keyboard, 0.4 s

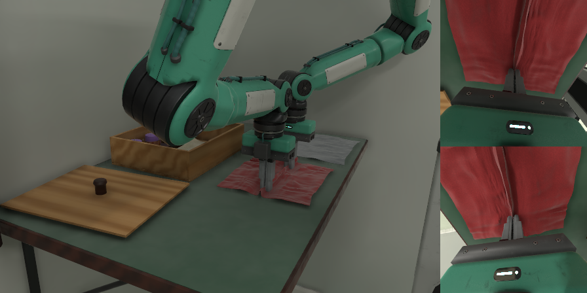R 187 357 961, 0 100 0, -88 0 48, 2. L 109 357 817, 0 100 0, 88 0 -48, 2. Base. Camera 371, 0 31 95, 100 -1 0

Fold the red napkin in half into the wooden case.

R> a1 r23 x1 L> r23 s1
